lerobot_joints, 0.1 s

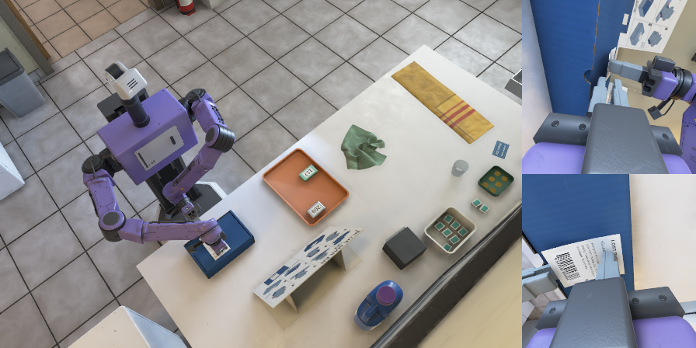R joints 99 19 77 74 -48 -99 -6, 574 -63 89, 1 0 -100, 100 -1 1, 0. L joints 111 -9 54 113 -5 116 8, 475 -62 100, 97 0 -26, 26 0 97, 13. Torso joints 736. Base. Camera 1170 -175 1637, -42 26 -87, 63 77 -8
{"right_j1.pos": 99.5, "right_j2.pos": 18.7, "right_j3.pos": 76.9, "right_j4.pos": 73.6, "right_j5.pos": -48.3, "right_j6.pos": -99.5, "right_j7.pos": -5.9, "right_grip.pos": 0, "left_j1.pos": 111.4, "left_j2.pos": -8.6, "left_j3.pos": 54.3, "left_j4.pos": 113.1, "left_j5.pos": -5.4, "left_j6.pos": 116.4, "left_j7.pos": 8.0, "left_grip.pos": 14, "t1.pos": 736.1, "forward.pos": 0.0, "left.pos": 0.0, "turn_left.pos": 0.0}

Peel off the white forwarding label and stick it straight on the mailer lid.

{"right_j1.pos": 98.8, "right_j2.pos": 18.6, "right_j3.pos": 76.8, "right_j4.pos": 73.1, "right_j5.pos": -48.5, "right_j6.pos": -99.1, "right_j7.pos": -6.4, "right_grip.pos": 0, "left_j1.pos": 113.5, "left_j2.pos": -10.3, "left_j3.pos": 55.5, "left_j4.pos": 116.2, "left_j5.pos": -4.5, "left_j6.pos": 120.2, "left_j7.pos": 8.0, "left_grip.pos": 14, "t1.pos": 735.6, "forward.pos": 0.0, "left.pos": 0.0, "turn_left.pos": 0.0}
